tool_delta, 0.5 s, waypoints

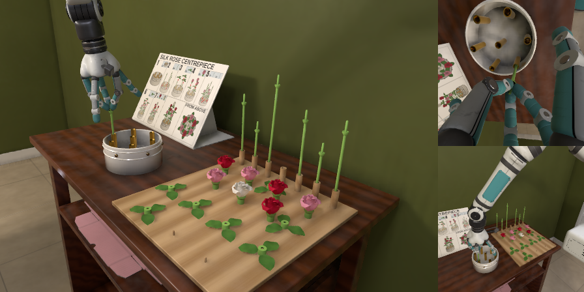R -301 245 900, 12 99 11, -92 7 38, 1, tips 0 -8 146, 91 -29 144, 5 7 147, -6 7 147, -95 -31 143. Base. Camera 418, 1 37 93, 100 -3 0

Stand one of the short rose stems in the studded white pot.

R501500505499499500499t500506497i499500500m497496497r505493495l495499497 B500500500
